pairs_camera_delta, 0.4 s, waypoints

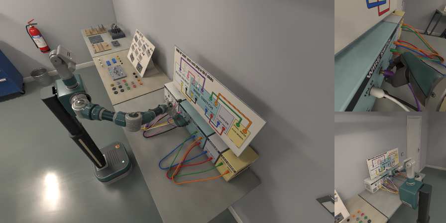R 151 94 1251, 47 35 81, 48 67 -57, 7, tips 16 30 125, 19 59 126, 7 46 62, -10 44 56, -22 42 51. Base. Camera 1979, 1 -65 -76

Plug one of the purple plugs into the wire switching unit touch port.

position x=+7 y=-6 z=+1 rotation rx=-1.9 ry=-3.0 rz=+2.1 grip=-7 thumb thumb_x=+5 thumb_y=+29 thumb_z=-11 index index_x=+2 index_y=-27 index_z=-13 middle middle_x=+0 middle_y=+0 middle_z=-1 ring ring_x=+0 ring_y=+0 ring_z=+0 little little_x=+0 little_y=+0 little_z=+0 | base forward=+0 left=+0 turn_left=-0.1
